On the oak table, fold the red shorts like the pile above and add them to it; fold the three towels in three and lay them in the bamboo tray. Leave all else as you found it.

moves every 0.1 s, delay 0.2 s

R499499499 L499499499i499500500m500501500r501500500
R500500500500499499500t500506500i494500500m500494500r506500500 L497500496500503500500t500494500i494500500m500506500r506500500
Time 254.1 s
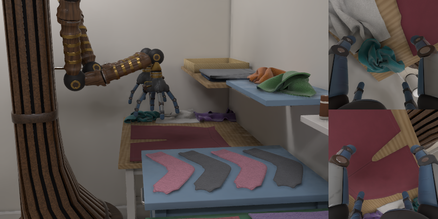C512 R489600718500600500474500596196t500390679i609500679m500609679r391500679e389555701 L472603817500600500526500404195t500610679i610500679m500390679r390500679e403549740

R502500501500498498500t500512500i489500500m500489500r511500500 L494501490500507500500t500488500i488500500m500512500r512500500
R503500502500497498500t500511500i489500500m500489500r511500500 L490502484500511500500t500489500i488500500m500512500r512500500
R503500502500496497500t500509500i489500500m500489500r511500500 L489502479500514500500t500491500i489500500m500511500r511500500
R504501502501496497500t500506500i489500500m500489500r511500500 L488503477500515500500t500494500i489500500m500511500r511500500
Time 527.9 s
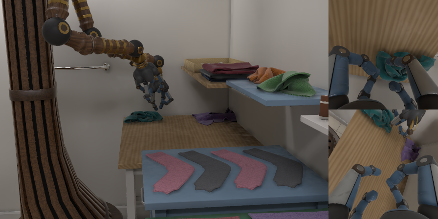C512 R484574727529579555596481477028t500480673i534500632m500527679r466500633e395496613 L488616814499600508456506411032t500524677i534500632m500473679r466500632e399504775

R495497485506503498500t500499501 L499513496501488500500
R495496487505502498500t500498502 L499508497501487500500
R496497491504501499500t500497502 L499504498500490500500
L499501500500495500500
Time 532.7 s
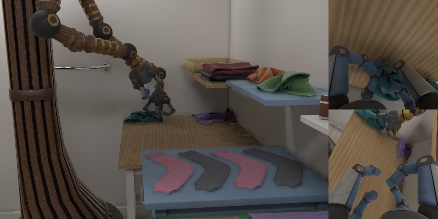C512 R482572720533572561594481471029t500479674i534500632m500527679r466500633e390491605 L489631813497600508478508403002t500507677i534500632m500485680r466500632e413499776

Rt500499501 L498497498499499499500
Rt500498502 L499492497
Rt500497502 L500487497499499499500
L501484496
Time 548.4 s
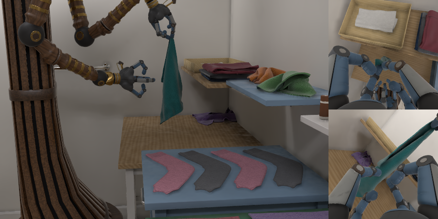C512 R480562751588509546546500411029t500479674i534500632m500527679r466500633e357500655 L508504757547585524581469451001t500507677i534500632m503486680r466500632e392504759

hold
Re508502493
R500500501500502500500
R501500504500504499500t500499501
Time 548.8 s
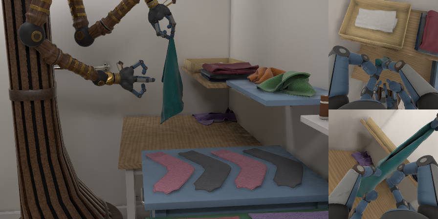C512 R480562752588509546546500411028t500480673i534500632m500527679r466500633e360500652 L508504757547585524581469451001t500507677i534500632m503486680r466500632e392504759

R505500507500507499500t500498502e505504516
R508500511500508499500t500497503
R509501513500507499500t500498501e514506519
R511502514500507499500t500502498e521507516
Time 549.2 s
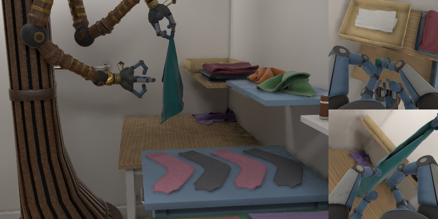C512 R481562753591508541541500409028t500479674i534500632m500527679r466500633e361501656 L508504757547585524581469451001t500507677i534500632m503486680r466500632e392504759

R512502515501507499500e524508517
R512501514501507499500e523507519
R511500514500507500500e523505518
R509500512500507500500t500499501e523504517
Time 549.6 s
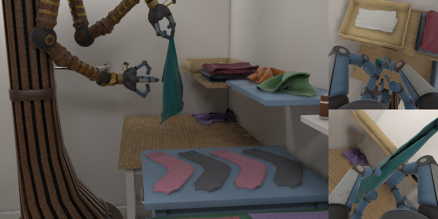C512 R487563759596506529529500404028t500480673i534500632m500527679r466500633e372505666 L508504758547585524581469451001t500507677i534500632m503486680r466500632e392504759

R507500509500506500500t500498502e520504512
R506500507t500497502e515503507
R505499507
R505499507t500502498
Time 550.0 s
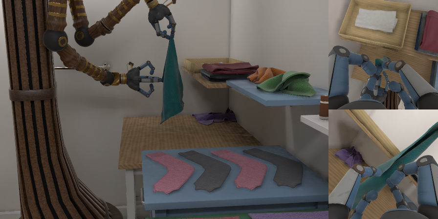C512 R491564764598505520520500402029t500479674i534500632m500527679r466500633e381506671 L508504758547585524581469451001t500507677i534500632m503486680r466500632e392504759

R505499507
R505499506
R505499506
R504500506t500499501
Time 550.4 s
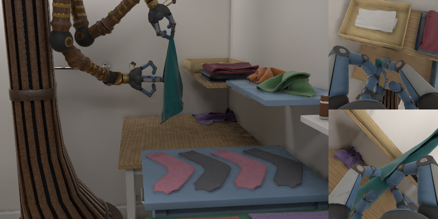C512 R494563767598505520520500402028t500480673i534500632m500527679r466500633e386507673 L508504757547585524581469451001t500507677i534500632m503486680r466500632e392504759

R503500504t500498502
R502499503t500497503
R502498503t500499501
R501499502t500502498
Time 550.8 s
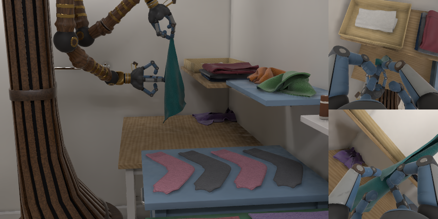C512 R496564769598505520520500402029t500479674i534500632m500527679r466500633e390507673 L508504758547585524581469451001t500507677i534500632m503486680r466500632e392504759

hold
hold
hold
Rt500499501
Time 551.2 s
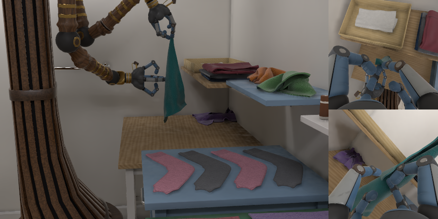C512 R497563770598505520520500402028t500480673i534500632m500527679r466500633e391507673 L508504758547585524581469451001t500507677i534500632m503486680r466500632e392504759

Rt500498502
R499499499t500497502
Rt500498501
R499499499t500502498
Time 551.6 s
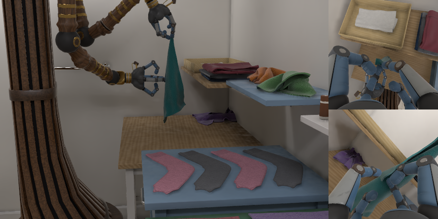C512 R497563770598505520520500402029t500479674i534500632m500527679r466500633e391507673 L508504758547585524581469451001t500507677i534500632m503486680r466500632e392504759

hold
hold
hold
Rt500499501
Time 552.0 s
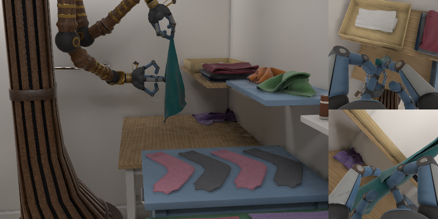C512 R497563769598506520520500402028t500480673i534500632m500527679r466500633e391507673 L508504758547585524581469451001t500507677i534500632m503486680r466500632e392504759

Rt500498502
Rt500497502
Rt500499501
Rt500502498
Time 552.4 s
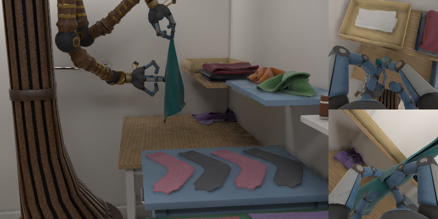C512 R497563769598506520520500402029t500479674i534500632m500527679r466500633e391507673 L508504758547585524581469451001t500507677i534500632m503486680r466500632e392504759

hold
hold
hold
Rt500499501
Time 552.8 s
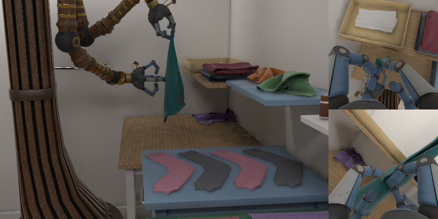C512 R497563769598505520520500402028t500480672i534500632m500527679r466500633e391507673 L508504758547585524581469451001t500507677i534500632m503486680r466500632e392504759

Rt500498502
Rt500498503
Rt500499501
Rt500502498
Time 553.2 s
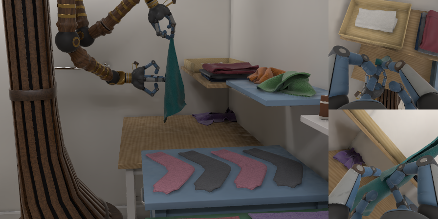C512 R497563769598505520520500402030t500478675i534500632m500527679r466500633e391507673 L508504758547585524581469451001t500507677i534500632m503486680r466500632e392504759

hold
hold
hold
Rt500499501
Rt500498502
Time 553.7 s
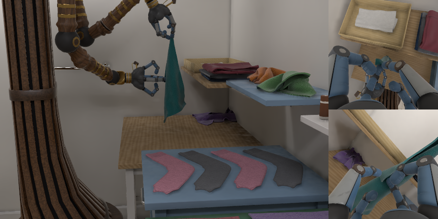C512 R497563769598505520520500402027t500480673i534500632m500527679r466500633e391507673 L508504758547585524581469451001t500507677i534500632m503486680r466500632e392504759

Rt500497503
R500499500t500498501
R503499500t500502498
R506499501
R508500502
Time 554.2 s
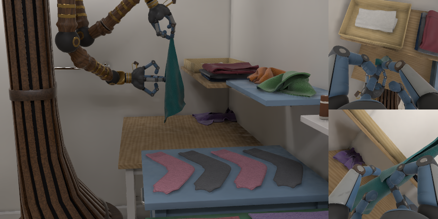C512 R497563770598505520520500402030t500478675i534500632m500527679r466500633e392508673 L508504758547585524581469451001t500507677i534500632m503486680r466500632e392504759

R509500502
R509499501t500499501
R509498502t500498502
R507499502t500497502
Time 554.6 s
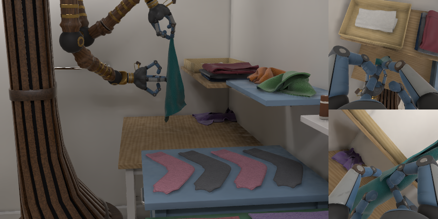C512 R501563770598505520520500402027t500480673i534500632m500527679r466500633e398508673 L508504758547585524581469451001t500507677i534500632m503486680r466500632e392504759

R505499501
R502500500t500502498
hold
R499499500
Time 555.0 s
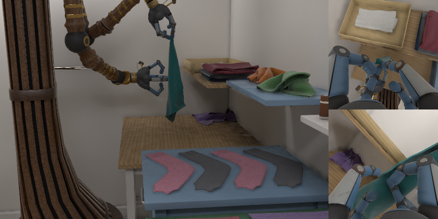C512 R504563771598505520520500402030t500477675i534500632m500527679r466500633e402508673 L508504757547585524581469451001t500507677i534500632m503486680r466500632e392504759

hold
Rt500499501
Rt500498502
Rt500497502
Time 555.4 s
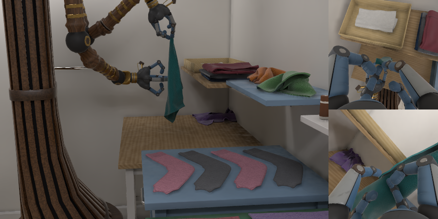C512 R504563771598505520520500402027t500480673i534500632m500527679r466500633e403508673 L508504757547585524581469451001t500507677i534500632m503486680r466500632e392504759

hold
Rt500502498
hold
hold
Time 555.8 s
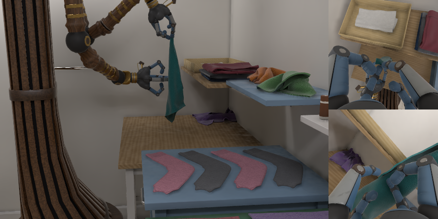C512 R505563771598505520520500402030t500477675i534500632m500527679r466500633e403508673 L508504758547585524581469451001t500507677i534500632m503486680r466500632e392504759

hold
Rt500499501
Rt500498502
Rt500497502
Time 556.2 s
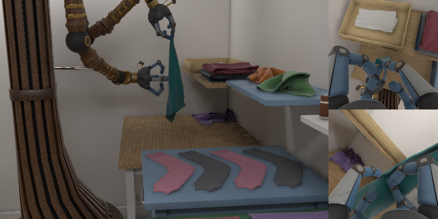C512 R504563771598505520520500402028t500480673i534500632m500527679r466500633e403508673 L508504758547585524581469451001t500507677i534500632m503486680r466500632e392504759

Rt500499501
Rt500502498
hold
hold
